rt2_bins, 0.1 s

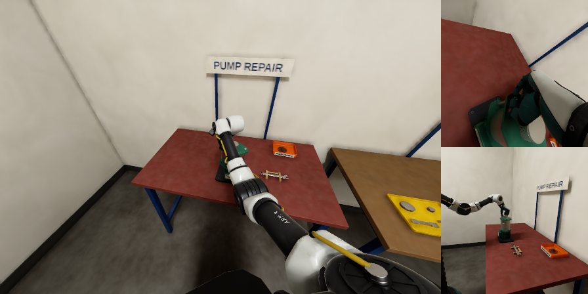R 677 -292 217, 0 0 -100, 100 3 0, 2, tips 18 34 106, 19 57 109, 7 44 69, -10 41 62, -21 40 56. Base. Camera 73 -37 733, 73 -30 -62, -38 -92 0

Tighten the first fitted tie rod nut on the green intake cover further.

0 128 128 128 128 128 117 255 128 128 128 128 128 128 128 128 127 128 128 127 128 128 127 128 128 128
